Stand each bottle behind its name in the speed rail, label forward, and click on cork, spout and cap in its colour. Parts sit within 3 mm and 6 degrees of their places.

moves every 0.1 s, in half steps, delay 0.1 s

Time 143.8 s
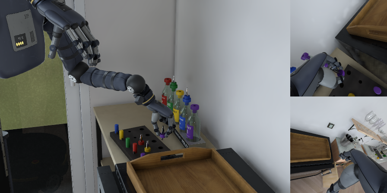C522 R457563479500600500593500464096t515488623i521606624m504606625r487607622l472604602e360499461 L518673604500600500400500506015t515468624i524438626m505438625r490458556l478459551e431629656

L563436551500506500500
L563436551500506500500
L563436551500508500500
L563436551500508500500
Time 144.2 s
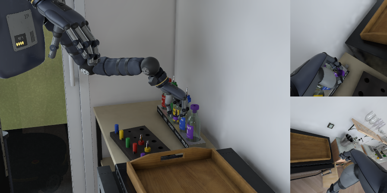C522 R457563479500600500593500464096t515488623i521606624m504606625r487607622l472604602e360498461 L531659614500600500401500511015t514468624i524439625m505438625r490457556l478459551e441622663

L563436551500506500500
L557446547500506500500
L551458540
L537482530499504498500t504476491i497513495m500511495
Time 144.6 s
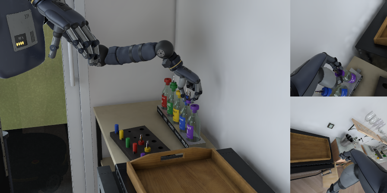C522 R458563479500600500593500464096t515488623i521606624m504606625r487607622l472604602e360498461 L545646625499600500401499516015t514468624i524439625m506438625r490456556l478459551e451614667

L523502518
L509510508t504474490i497514495m500512495
hold
hold
